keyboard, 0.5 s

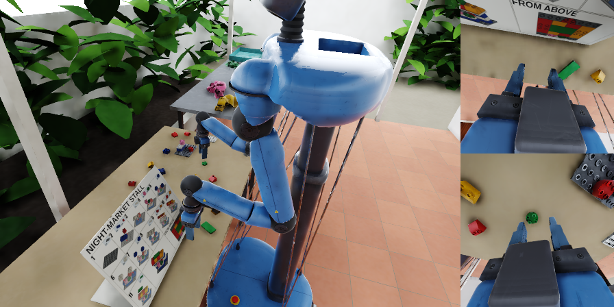R -114 834 1251, -1 100 0, -37 -1 93, 48. L -101 811 683, 0 100 0, 28 0 96, 50. Base. Camera 898, 3 55 83, 100 -5 0

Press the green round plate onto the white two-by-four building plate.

R> d9 f14 s10 q3
